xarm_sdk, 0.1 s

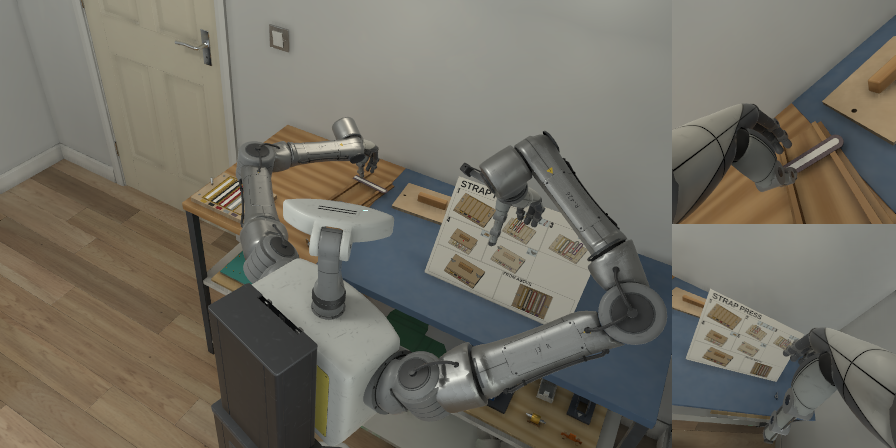R 483 -120 404, -1 0 -100, 100 -5 -1, 104, tips 9 -10 133, 25 112 135, 7 113 135, -11 113 131. L 751 555 65, 1 1 -100, -99 -16 -1, 30, tips 15 -28 135, 25 -74 136, 7 -74 135, -10 -43 71. Base. Camera -507 -574 1258, 54 54 -65, 73 -68 4
right.set_servo_cartesian([483.2, -119.9, 403.6, -179.5, 0.0, 86.9])
right.set_gripper_position(850)
right.move_thumb(8.8, -10.0, 133.1)
right.move_index(24.9, 112.3, 134.9)
right.move_middle(6.5, 112.7, 135.3)
right.move_ring(-11.4, 113.1, 131.3)
left.set_servo_cartesian([751.4, 555.2, 65.2, -179.2, 0.4, -80.6])
left.set_gripper_position(245)
left.move_thumb(14.8, -27.7, 134.5)
left.move_index(25.5, -74.2, 135.9)
left.move_middle(7.2, -73.6, 135.2)
left.move_ring(-10.5, -43.4, 71.2)
base.move(0.0, 0.0, 0.0)

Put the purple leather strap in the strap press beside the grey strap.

right.set_servo_cartesian([482.1, -119.4, 404.1, -179.5, 0.0, 86.9])
right.move_thumb(8.8, -9.9, 133.1)
right.move_index(24.9, 112.2, 134.9)
right.move_ring(-11.4, 113.0, 131.4)
left.set_servo_cartesian([755.9, 553.6, 52.7, -178.7, 0.1, -81.6])
left.move_thumb(14.6, -27.8, 134.5)
left.move_index(25.5, -73.6, 135.8)
left.move_ring(-10.4, -43.4, 70.7)
base.move(0.3, -0.1, 0.0)
